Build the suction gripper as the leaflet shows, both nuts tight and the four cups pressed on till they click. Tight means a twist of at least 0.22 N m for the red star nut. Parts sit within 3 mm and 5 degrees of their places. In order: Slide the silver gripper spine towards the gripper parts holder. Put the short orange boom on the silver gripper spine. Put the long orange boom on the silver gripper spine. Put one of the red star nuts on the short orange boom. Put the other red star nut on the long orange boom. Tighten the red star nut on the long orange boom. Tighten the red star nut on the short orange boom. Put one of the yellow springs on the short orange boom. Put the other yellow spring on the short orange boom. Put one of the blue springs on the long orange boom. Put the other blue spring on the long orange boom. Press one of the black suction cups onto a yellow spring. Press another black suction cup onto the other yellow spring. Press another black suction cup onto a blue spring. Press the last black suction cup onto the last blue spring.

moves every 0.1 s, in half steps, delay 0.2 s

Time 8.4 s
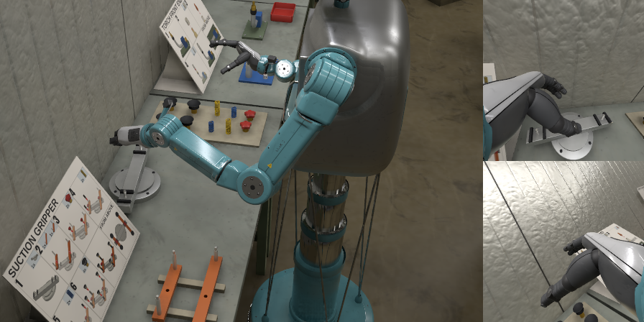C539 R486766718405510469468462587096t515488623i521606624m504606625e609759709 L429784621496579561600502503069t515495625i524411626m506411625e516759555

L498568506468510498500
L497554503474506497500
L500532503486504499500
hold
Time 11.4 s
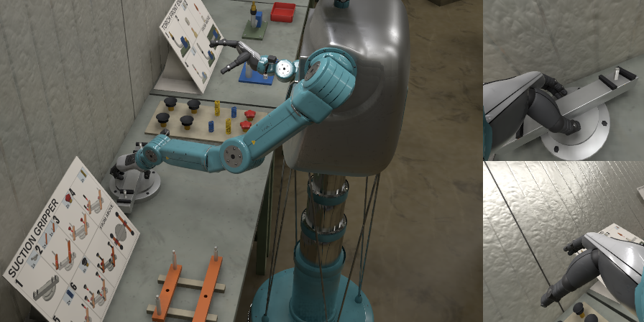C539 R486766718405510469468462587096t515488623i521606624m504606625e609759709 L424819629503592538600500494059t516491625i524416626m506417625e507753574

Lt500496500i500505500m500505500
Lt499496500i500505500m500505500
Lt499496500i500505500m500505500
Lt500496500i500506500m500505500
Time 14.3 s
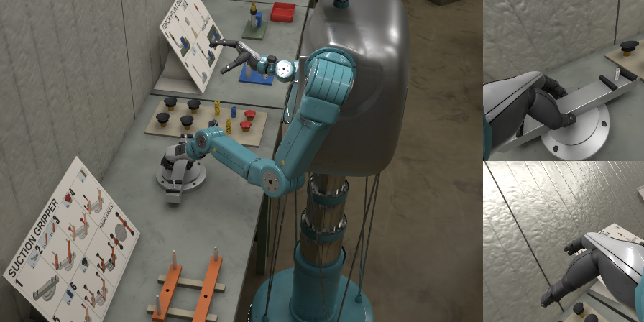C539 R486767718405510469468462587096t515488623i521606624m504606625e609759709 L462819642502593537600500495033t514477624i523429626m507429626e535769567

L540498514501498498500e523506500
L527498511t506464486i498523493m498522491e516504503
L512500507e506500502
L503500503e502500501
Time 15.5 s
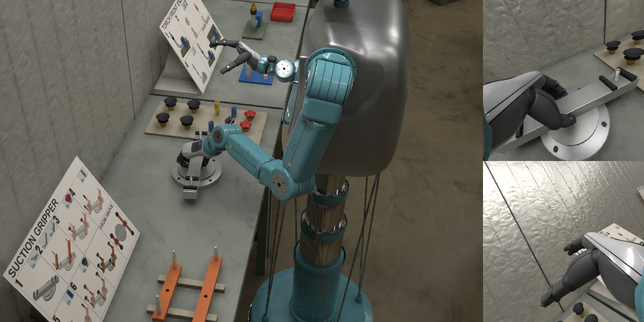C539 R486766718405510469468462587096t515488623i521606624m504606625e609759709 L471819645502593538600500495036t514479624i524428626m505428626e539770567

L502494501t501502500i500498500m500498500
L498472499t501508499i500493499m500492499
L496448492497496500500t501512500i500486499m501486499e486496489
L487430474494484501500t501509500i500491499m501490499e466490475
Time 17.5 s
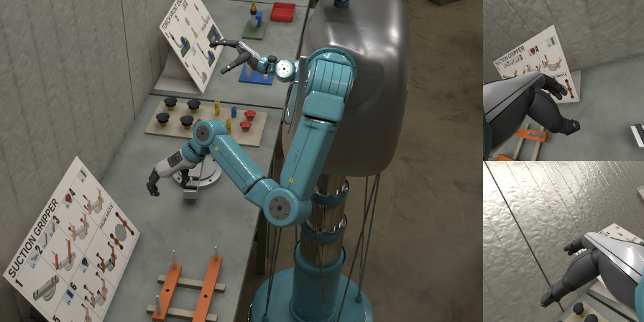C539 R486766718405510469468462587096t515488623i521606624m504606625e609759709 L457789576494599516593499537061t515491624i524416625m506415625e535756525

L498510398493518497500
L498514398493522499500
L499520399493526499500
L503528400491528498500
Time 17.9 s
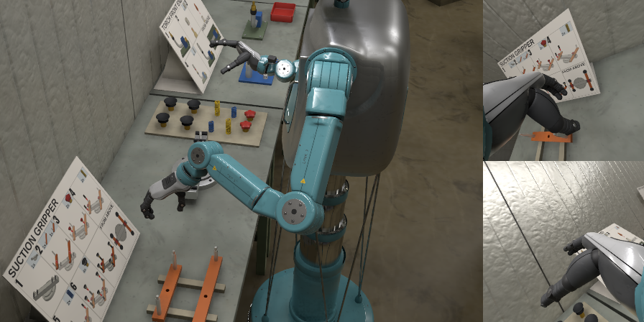C539 R486766718405510469468462587096t515488623i521606624m504606625e609759709 L457791551498599510597500522061t515491624i524416625m506415625e542743509

L505536404491530498500
L509548412492532501500
L513554420493532502500
L515552437494526501500
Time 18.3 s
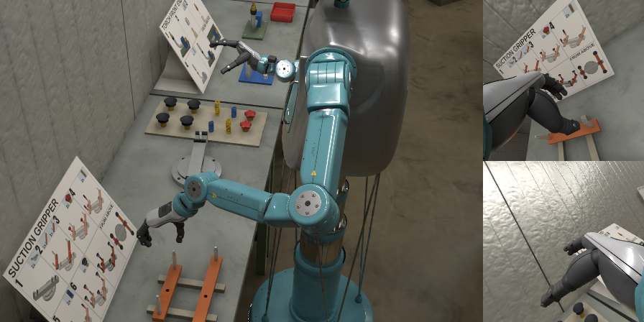C539 R486766718405510469468462587096t515488623i521606624m504606625e609759709 L458797533501600505600499503061t515491624i524416625m506415625e545729499

L514544454494520501500
L509526476497512500500
hold
hold
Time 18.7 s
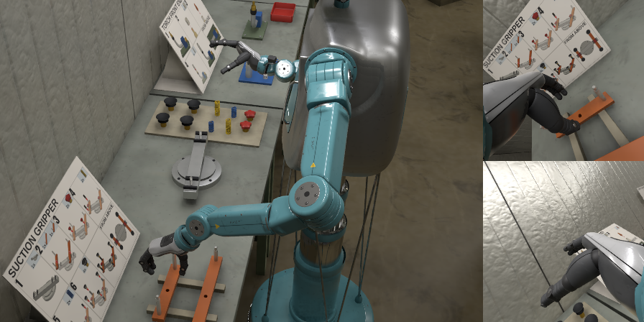C539 R486766718405510469468462587096t515488623i521606624m504606625e609759709 L461808520500600500599500484060t515491624i524416625m506415625e544724496

L502500501500500500500
hold
hold
L494518501500502500500t500497500i500503500m500503500
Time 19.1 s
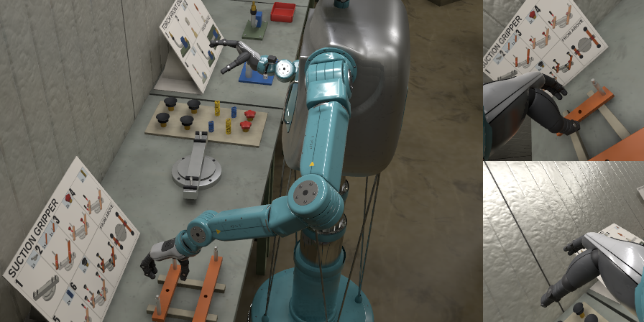C539 R486766718405510469468462587096t515488623i521606624m504606625e609759709 L461808520500600500599500484061t515491624i524416625m506415625e544723496

L492538501t500495500m500502500
L493554502499502502500t500498500m500502500
L496558502499502502500t500495500i500503500m500503500
L497552500t500501500i500500501m500501500
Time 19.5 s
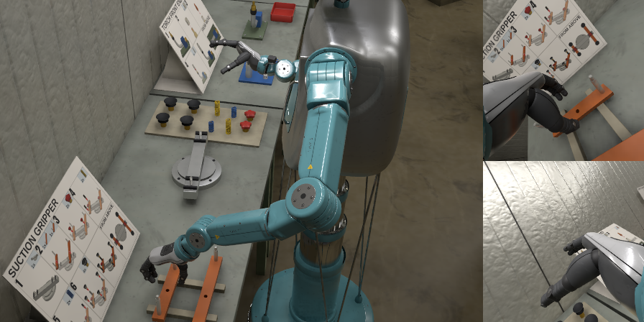C539 R486766718405510469468462587096t515488623i521606624m504606625e609759709 L460815521500600500598500483055t515488624i524418625m506417625e543729499

L497540500t500501500i500499500
L500522500i500499500
hold
hold
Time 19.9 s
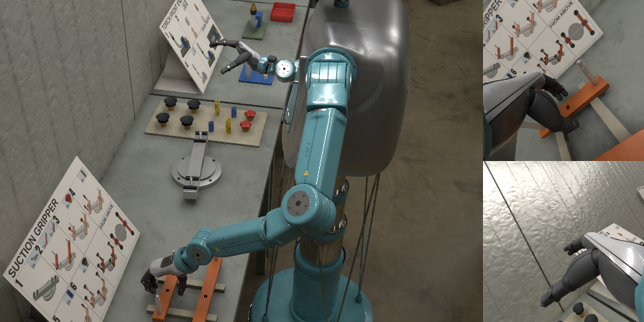C539 R486766718405510469468462587096t515488623i521606624m504606625e609759709 L460823521500600500598500482054t515488624i524418625m506418625e542735503

hold
Lt500497500i500503500m500503500
Lt500491500i500508500m500509500
Lt500488500i500512500m500512500
Lt500489500i500512500m500512500
Lt500490500i500512500m500512500
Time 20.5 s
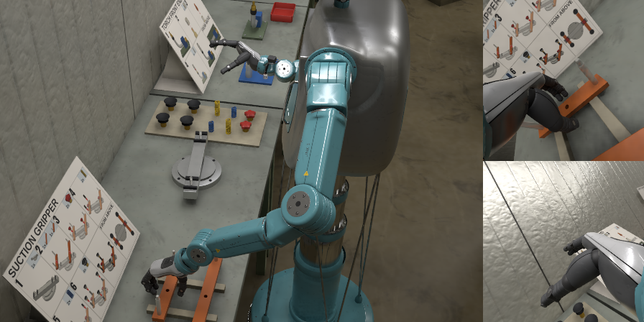C539 R486766718405510469468462587096t515488623i521606624m504606625e609759709 L460823521500600500598500482040t515481624i524426625m506426626e542735503

Lt500491500i500505500m500506500
Lt500499499i500501499m500501499
Lt501492497i499503498m500503497
Lt501486495i499507497m500507496
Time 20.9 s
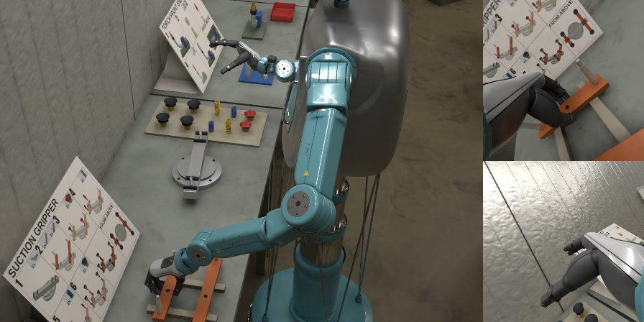C539 R486766718405510469468462587096t515488623i521606624m504606625e609759709 L460823521500600500598500482027t515475625i524433626m506433626e542735503

Lt501484496i499509498m499508497
L499496502t501484496m499509497
L499478502500502500500
L499456502500508500500
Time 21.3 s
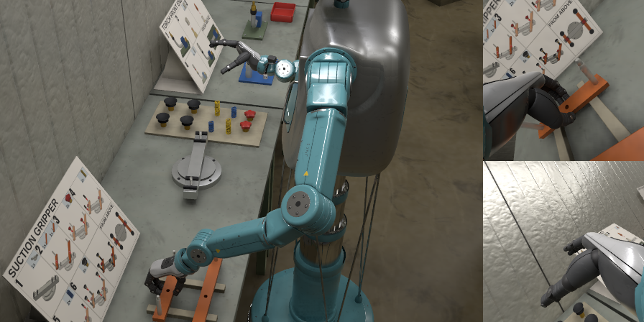C539 R486766718405510469468462587096t515488623i521606624m504606625e609759709 L460823521500600500598500482025t515474624i524434625m506434625e542735503

L500436513500518500500
L503426528500528500500
L505428548500534500500
L509434566500536500500
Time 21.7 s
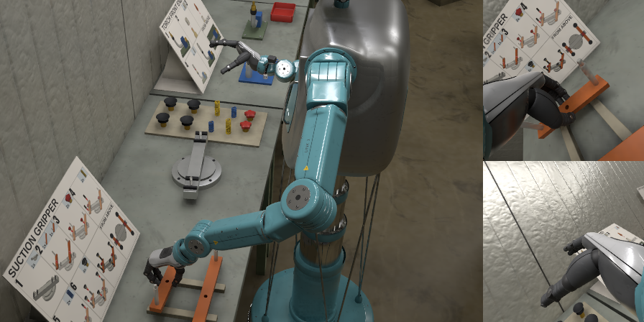C539 R486766718405510469468462587096t515488623i521606624m504606625e609759709 L460812523500600500595500470025t515474624i524434625m506434625e541725497

L510448580501536498500
L509458587501538498500
L507468593500538500500
L509474594500538500500
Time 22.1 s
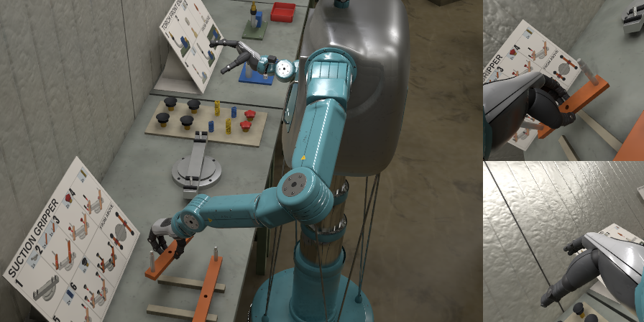C539 R486766718405510469468462587096t515488623i521606624m504606625e609759709 L462801539500600500584500446025t515474624i524434625m506434625e538719496

L510482596501536498500
L509484597503536500500
L509488597502538501500
L510490596500538500500
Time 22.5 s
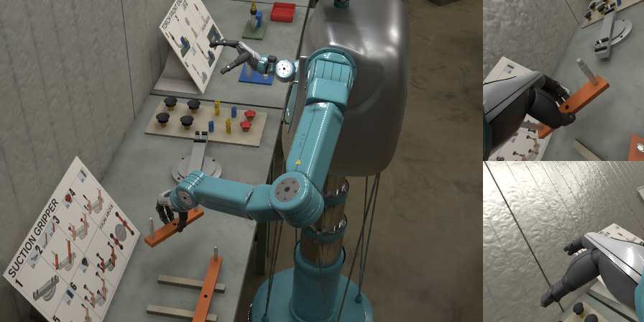C539 R486766718405510469468462587096t515488623i521606624m504606625e609759709 L463796559500600500566500425025t515474624i524434625m506434625e533727500

L510492596500536500500
L510496596500536500500
L509498597500538500500
L509500597501538498500
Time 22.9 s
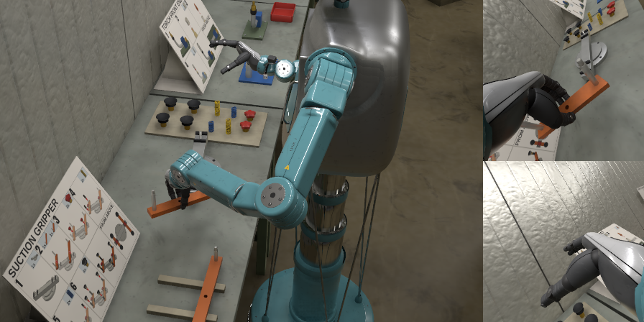C539 R486766718405510469468462587096t515488623i521606624m504606625e609759709 L465795580500600499543500410025t515474624i524434625m506434625e525737510

L510502596501536498500
L510506596500536500500
L510512596502536501500
L510518590502536501500
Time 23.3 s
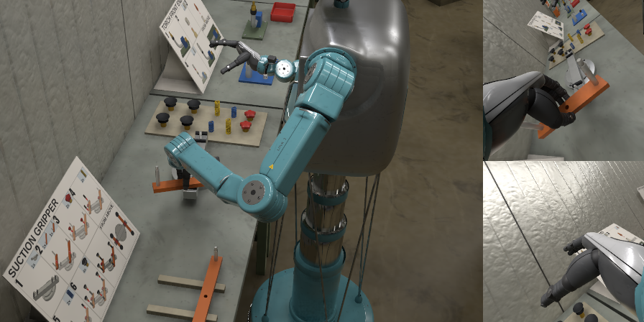C539 R486766718405510469468462587096t515488623i521606624m504606625e609759709 L467797603500600500514500401025t515474624i524434625m506434625e515744523

L509526569500530500500
L505528548500522500500
L502520522500512500500
hold
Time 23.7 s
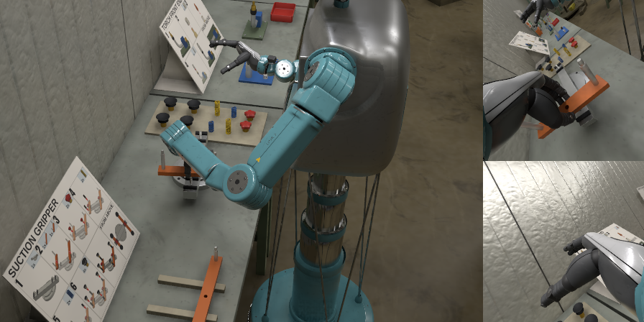C539 R486766718405510469468462587096t515488623i521606624m504606625e609759709 L468802616500600500493500400025t515474624i524434625m506434625e509748537

hold
Li499509498m500507498
L500500500
L502510501
L504520501
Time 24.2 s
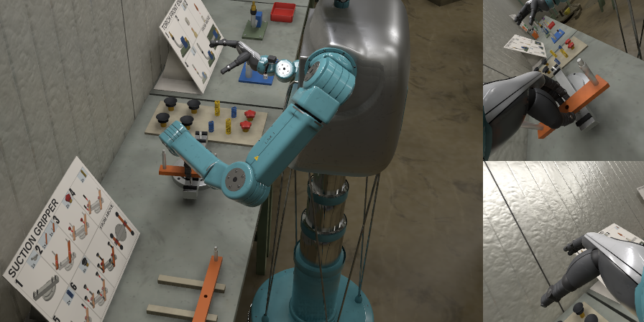C539 R486766718405510469468462587096t515488623i521606624m504606625e609759709 L468803617500600500493500400025t515474624i524434625m506434625e509749538

L503522500
L500516500
L500508500
hold
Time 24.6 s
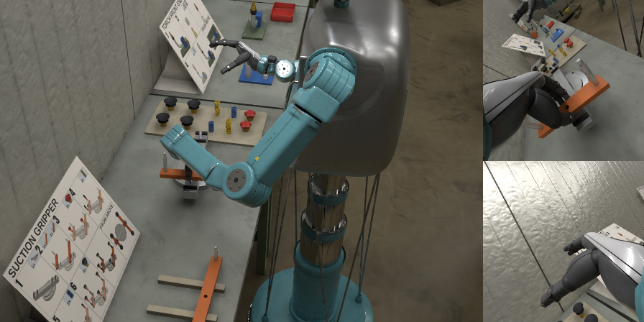C539 R486766718405510469468462587096t515488623i521606624m504606625e609759709 L469806617500600500493500400025t515474624i524434625m506434625e510750539

hold
hold
L500506500
L500514500500498500500
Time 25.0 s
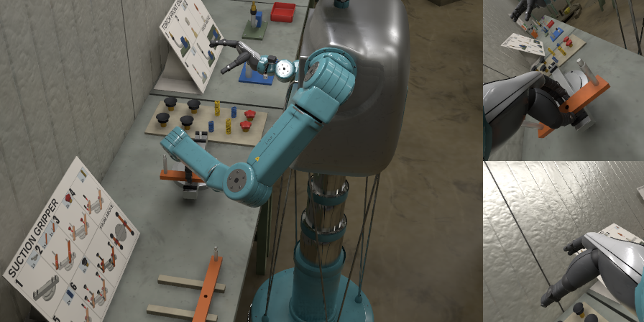C539 R486766718405510469468462587096t515488623i521606624m504606625e609759709 L469807617500600500493500400025t515474624i524434625m506434625e510750539

L500518500
L500516500500498500500
hold
hold
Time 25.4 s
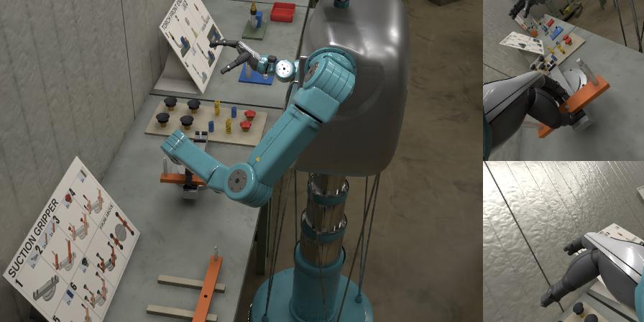C539 R486766718405510469468462587096t515488623i521606624m504606625e609759709 L469811617500600500494500400025t515474624i524434625m506434625e510751540

hold
Lt501492498i499504499m500504499
Lt500501500i500501500m500501500
Li500499500m500499500
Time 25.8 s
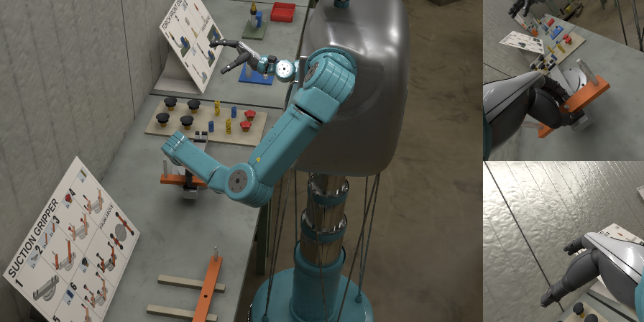C539 R486766718405510469468462587096t515488623i521606624m504606625e609759709 L469811617500600500494500400025t515474624i524434625m506434625e511751540

Lt500501500i500498500m500498500
Lt500501500i500497500m500497500
L501496498t500502500i500497500m500497500
L500476497500498503500t500508500i500491500m500491500
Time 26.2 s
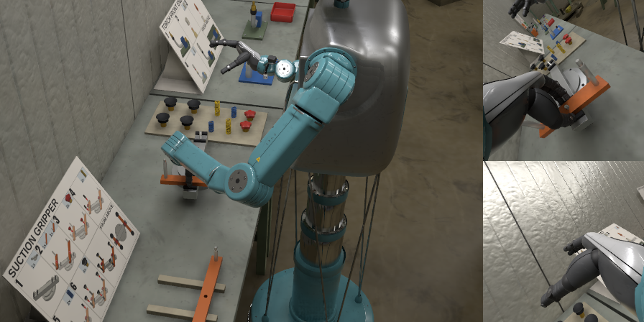C539 R486766718405510469468462587096t515488623i521606624m504606625e609759709 L469811617500600500494500400030t515476624i524432626m507431626e510751540

L493458492503494505500t500512500i500487500m500487500
L482462478508488512500m500490500
L475478461512482520500
L475490449513478526500
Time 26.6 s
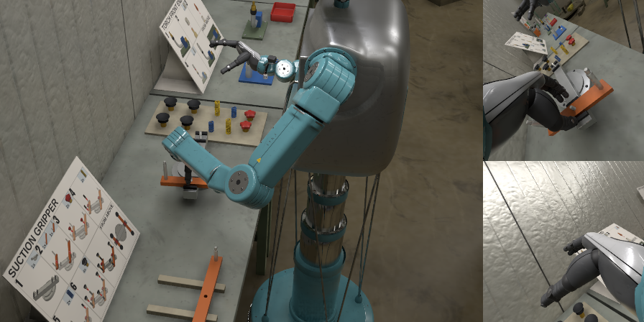C539 R486766718405510469468462587096t515488623i521606624m504606625e609759709 L466804613493600503501504400053t515487624i524419626m507419626e512750535

L475496441514476527500
L477504436514476527500
L481508431513474526500
L485512426511472524500
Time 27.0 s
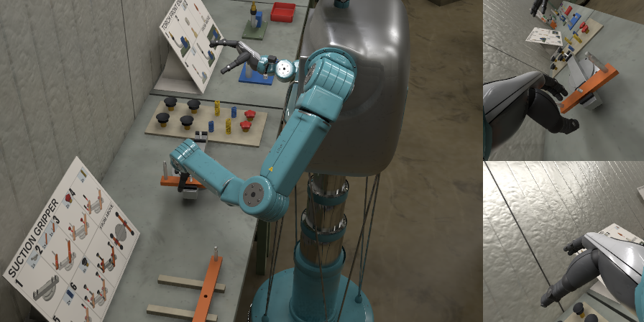C539 R486766718405510469468462587096t515488623i521606624m504606625e609759709 L461803603475596510515514402055t515489624i524418626m507418626e522748523

L487514420510470523500
L491516413508466519500
L496518407507464513500
L499518402505462507500
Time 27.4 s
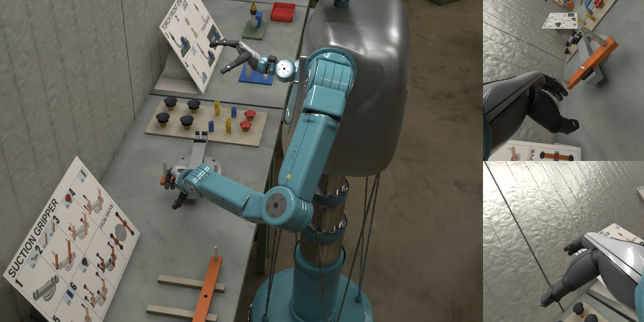C539 R486766718405510469468462587096t515488623i521606624m504606625e609759709 L458806583457590508536525410055t515489624i524418626m507418626e535747514

L505516399503462503500
L515514399504462501500
L522512400503462500500
L529510400501460498500
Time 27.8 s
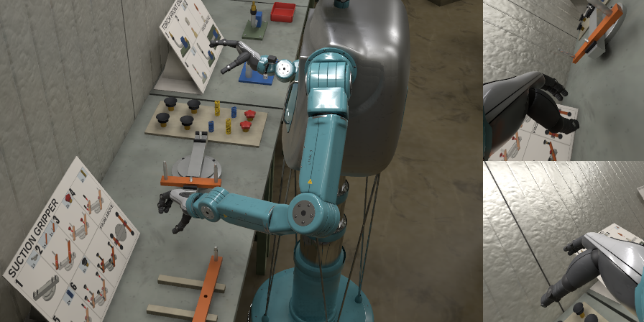C539 R486766718405510469468462587096t515488623i521606624m504606625e609759709 L460809562454589499558529424055t515489624i524418626m507418626e550746510

L535506402503460497500
L541502407505462491500
L542500416505464484500
L540500425508468478500
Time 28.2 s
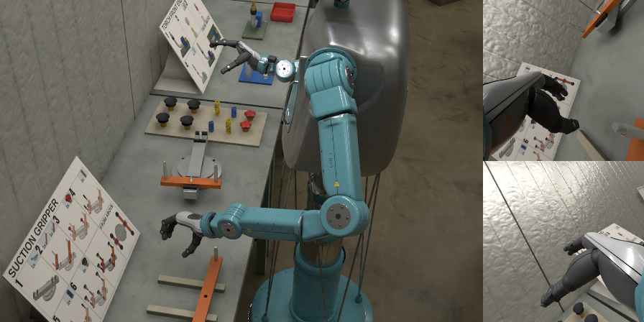C539 R486766718405510469468462587096t515488623i521606624m504606625e609759709 L467810543458590490575529441055t515489624i524418626m507418626e567747511

L540498432509470476500e536488500
L537500438510472475500e527486496
L536502442511474473500e516482490
L534508445514476473500
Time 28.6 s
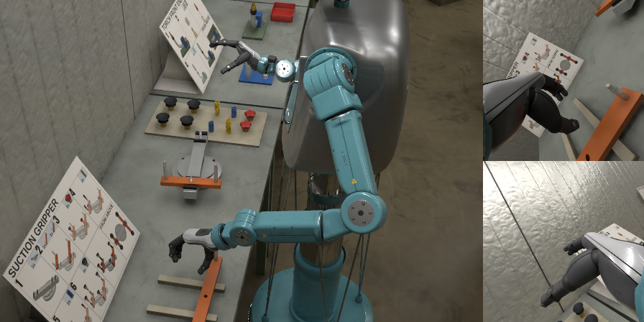C539 R486766718405510469468462587096t515488623i521606624m504606625e609759709 L476810528476596490590518462055t515489624i524418626m507418626e575744511

L530514450516476474500
L523520459513480477500
L517522473509486482500
L507514485505492491500
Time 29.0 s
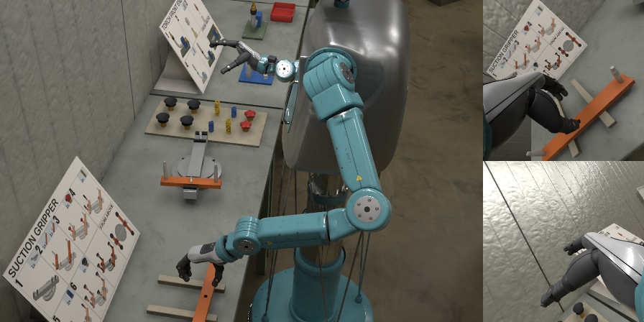C539 R486766718405510469468462587096t515488623i521606624m504606625e609759709 L484813518497600499598503480055t515489624i524418626m507418626e575739507

hold
hold
hold
L501520498
L501538498500500497500
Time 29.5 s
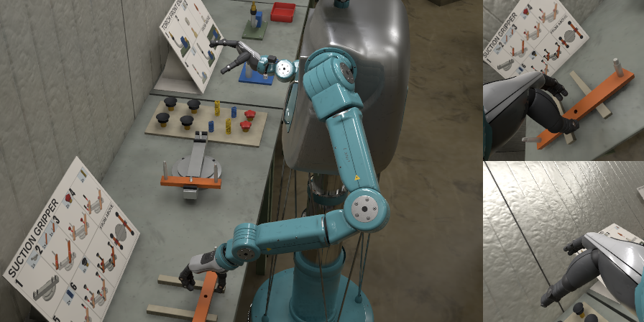C539 R486766718405510469468462587096t515488623i521606624m504606625e609759709 L484814517499600500598501482055t515489624i524418626m507418626e574739507

L501544498
L500536500500500500500
L500522500
hold
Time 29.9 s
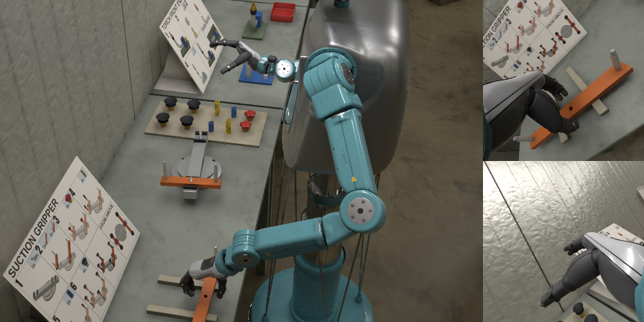C539 R486766718405510469468462587096t515488623i521606624m504606625e609759709 L485822516501600500598499482055t515489624i524418626m507418626e572742508

hold
L500500500
Lt501496501i500503500m500503500
Lt501491501i500508500m500509500
Lt500487500i500512500m500512500
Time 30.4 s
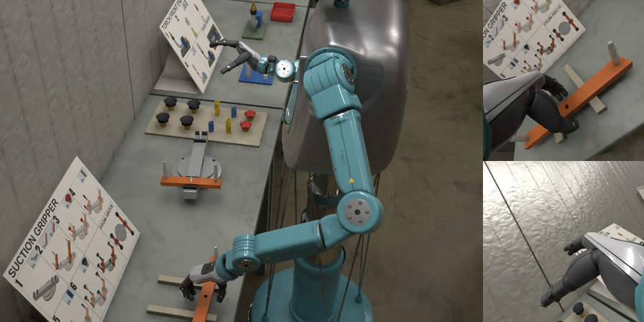C539 R486766718405510469468462587096t515488623i521606624m504606625e609759709 L485823516500600500598500482054t515488624i524419626m507419626e572742509

Lt500489500i500513500m500513500
Lt500489500i500513500m500512500
Lt500491500i500506500m500506500
Lt500499499i499502499m500502499
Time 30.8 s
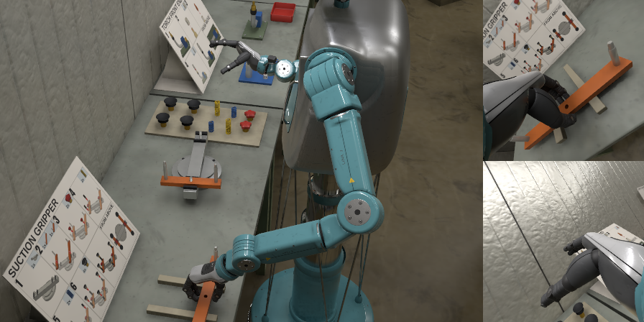C539 R486766718405510469468462587096t515488623i521606624m504606625e609759709 L485823516500600500598500482027t515475625i524433626m507433626e572742509

Lt501492497i499504498m499504497
Lt501486495i498508497m499508496
Lt502481494i499510497m499510496
L500496500m500509497
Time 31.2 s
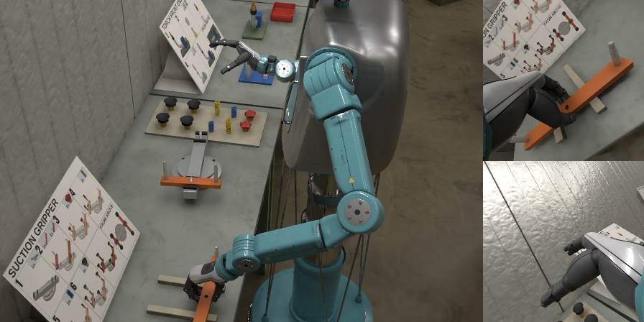C539 R486766718405510469468462587096t515488623i521606624m504606625e609759709 L485824516500600500598500482025t515474624i524434625m506434625e572742509

L499476502500502500500
L499452504500506500500t501482495
L498430512500512500500
L498416524500518500500
L495412547500522500500
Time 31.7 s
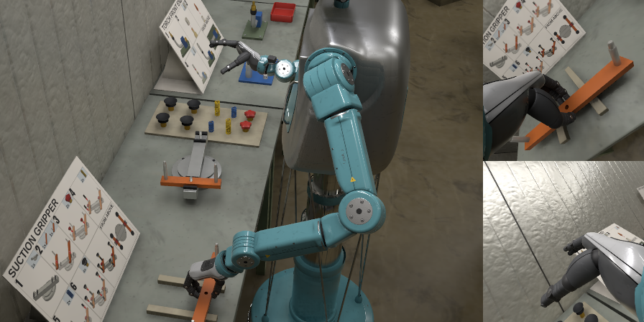C539 R486766718405510469468462587096t515488623i521606624m504606625e609759709 L485817517500600500598500479025t515474624i524434625m507434625e573738505

L496418566500524500500
L494430580500526500500
L494444590500526500500
L493454597502526501500
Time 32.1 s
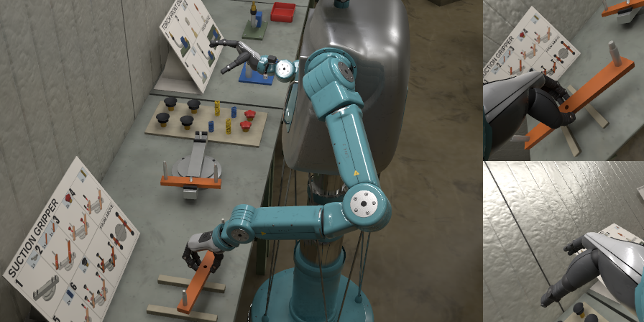C539 R486766718405510469468462587096t515488623i521606624m504606625e609759709 L484800528500600499593500464025t515474624i524434625m507434625e572731501

L494462603503526500500
L494468606501526498500
L493472605500526500500e438526509
L493476605502526501500
